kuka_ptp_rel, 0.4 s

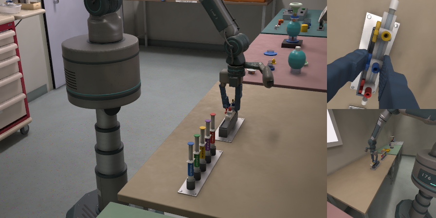R joints 70 62 82 1 35 78, 251 -600 83, 2 -2 -100, 51 -86 2, 24. Torso joints 347. Base. Camera -852 -1639 720, 54 74 -39, 80 -60 -3

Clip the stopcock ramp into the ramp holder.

PTP_REL {A1 0.88, A2 0.18, A3 -0.12, A4 0.05, A5 -0.05, A6 -0.92}
GRIP(12.4)
